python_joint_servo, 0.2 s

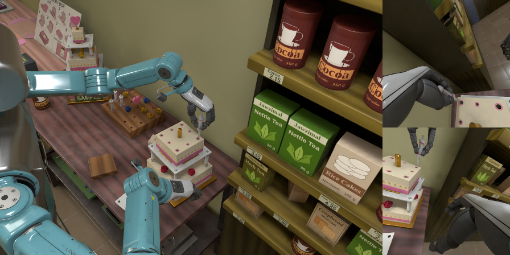R joints 98 67 -93 135 46 -67 93, 490 -211 193, 4 26 -96, 98 -17 -1, 78, tips 15 0 124, 21 93 125, 4 93 125. L joints 88 -1 -47 66 47 -83 10, 652 -39 281, -1 0 -100, -78 63 0, 5, tips 15 -39 124, 23 -59 125, 6 -58 125. Torso joints 186. Base. Camera 247 -720 1007, 35 64 -68, 89 -46 3
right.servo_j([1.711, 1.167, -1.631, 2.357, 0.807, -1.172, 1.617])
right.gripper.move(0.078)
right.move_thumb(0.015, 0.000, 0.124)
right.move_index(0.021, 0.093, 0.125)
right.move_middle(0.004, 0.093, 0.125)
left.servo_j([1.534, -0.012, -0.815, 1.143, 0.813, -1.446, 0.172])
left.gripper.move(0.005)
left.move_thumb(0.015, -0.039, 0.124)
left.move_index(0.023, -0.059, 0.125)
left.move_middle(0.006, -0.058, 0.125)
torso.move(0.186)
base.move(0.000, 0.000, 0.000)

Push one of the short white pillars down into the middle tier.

right.move_middle(0.004, 0.092, 0.125)
left.servo_j([1.529, -0.007, -0.815, 1.155, 0.812, -1.448, 0.176])
left.gripper.move(0.000)
left.move_thumb(0.016, -0.049, 0.121)
left.move_index(0.022, -0.053, 0.123)
left.move_middle(0.006, -0.053, 0.123)
